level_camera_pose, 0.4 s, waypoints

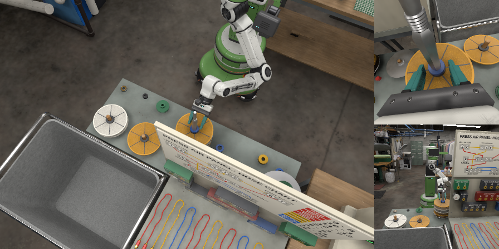R 25 1340 536, -36 61 -70, -89 0 45, 57. Base. Camera 1548, -1 93 37, 100 1 0
R506835384464561430411500545057 B500500500

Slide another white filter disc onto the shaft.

R497831399463562430412500547067
